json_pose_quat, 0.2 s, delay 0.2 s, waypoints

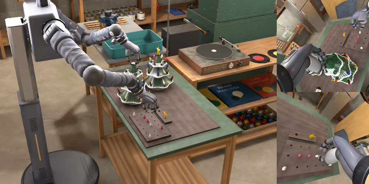R 493 -398 921, 0 0 -100, 93 -38 0, 19, tips 15 30 125, 24 64 126, 6 64 125, -10 40 66, -21 39 59. L 509 -98 1068, 1 0 -100, -85 53 -1, 13, tips 15 -33 124, 23 -62 125, 6 -60 125, -10 -43 56, -22 -42 51. Base. Camera -143 -1928 2037, 30 80 -52, 94 -35 -1
{"right": {"position": [0.493, -0.398, 0.921], "rotation": [0.001, 0.830, 0.558, -0.002], "gripper": 0.019, "thumb": [0.015, 0.030, 0.125], "index": [0.024, 0.064, 0.126], "middle": [0.006, 0.064, 0.125], "ring": [-0.010, 0.040, 0.066], "little": [-0.021, 0.039, 0.059]}, "left": {"position": [0.509, -0.098, 1.068], "rotation": [0.004, -0.484, 0.875, -0.001], "gripper": 0.013, "thumb": [0.015, -0.033, 0.124], "index": [0.023, -0.062, 0.125], "middle": [0.006, -0.060, 0.125], "ring": [-0.010, -0.043, 0.056], "little": [-0.022, -0.042, 0.051]}, "base": [0.000, 0.000, 0.000]}

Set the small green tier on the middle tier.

{"right": {"position": [0.493, -0.398, 0.922], "thumb": [0.015, 0.031, 0.125], "ring": [-0.010, 0.040, 0.065], "little": [-0.021, 0.039, 0.058]}, "left": {"position": [0.510, -0.098, 1.068], "rotation": [0.009, -0.463, 0.886, -0.001], "gripper": 0.000, "thumb": [0.017, -0.050, 0.118], "index": [0.022, -0.051, 0.121], "middle": [0.006, -0.052, 0.122], "ring": [-0.011, -0.042, 0.056], "little": [-0.021, -0.041, 0.052]}}
